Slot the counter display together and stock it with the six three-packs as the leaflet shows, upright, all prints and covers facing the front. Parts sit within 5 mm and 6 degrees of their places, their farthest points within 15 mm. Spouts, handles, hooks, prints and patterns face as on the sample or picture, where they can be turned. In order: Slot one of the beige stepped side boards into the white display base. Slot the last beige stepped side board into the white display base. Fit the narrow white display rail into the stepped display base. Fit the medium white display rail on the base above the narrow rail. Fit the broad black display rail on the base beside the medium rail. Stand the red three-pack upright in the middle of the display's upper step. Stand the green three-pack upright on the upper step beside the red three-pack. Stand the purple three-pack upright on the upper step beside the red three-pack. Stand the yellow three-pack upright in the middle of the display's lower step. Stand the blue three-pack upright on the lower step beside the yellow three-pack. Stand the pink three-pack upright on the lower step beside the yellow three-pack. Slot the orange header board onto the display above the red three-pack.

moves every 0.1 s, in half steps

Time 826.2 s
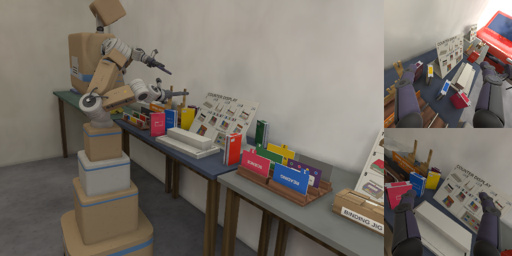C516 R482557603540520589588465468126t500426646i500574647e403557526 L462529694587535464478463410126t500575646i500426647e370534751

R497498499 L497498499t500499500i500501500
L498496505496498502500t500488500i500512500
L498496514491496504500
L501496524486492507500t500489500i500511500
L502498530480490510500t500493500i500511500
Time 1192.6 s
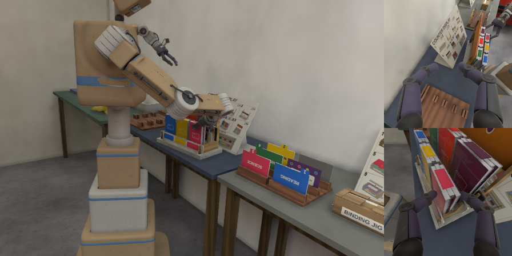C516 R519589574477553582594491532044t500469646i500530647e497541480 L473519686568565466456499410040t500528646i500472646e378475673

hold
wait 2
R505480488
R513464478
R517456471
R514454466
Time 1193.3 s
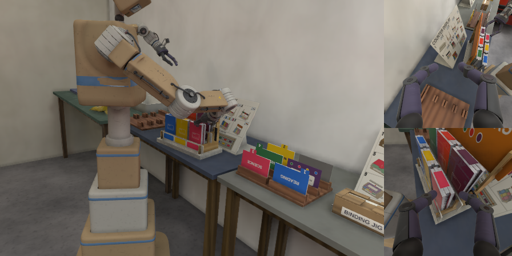C516 R522582569477553582594491532044t500469646i500530647e498540477 L474519686568565466456499410040t500528646i500472646e378475673

R505456462e509484464
R496458457500500500500e508484453
R491462455e505484448
R489462452t500495500i500505500e503484447
R486460445t500487500i500513500e498482443
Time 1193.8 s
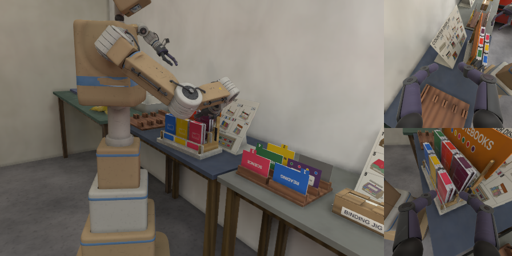C516 R521572558478554582594490532048t500467646i500532647e499536464 L473519686568564466456499410040t500528646i500472646e378475673

R485454438e497476436
R484448432e494476434
R482446428e491472433
R483454439e491468442
R488464454e493474459
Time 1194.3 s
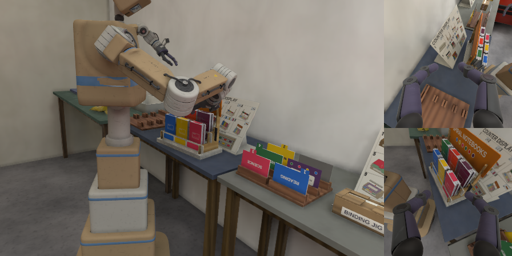C516 R517560542478554582594490532069t500457646i500543647e497529446 L473519685568565466456499410040t500528646i500472646e378475673

R492480475e497486481
hold
hold
R499498498
hold
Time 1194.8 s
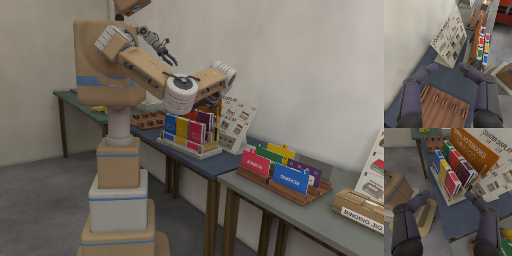C516 R517559540477553582594491532069t500457646i500543647e496528443 L474519686568565466456499410040t500528646i500472646e378475673

hold
hold
hold
hold
hold
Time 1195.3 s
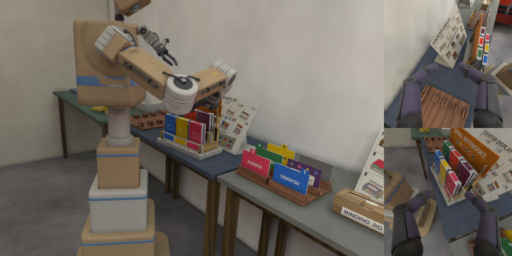C516 R517559540477553582594491532069t500457646i500543647e496528443 L473519686568565466456499410040t500528646i500472646e378475673

done
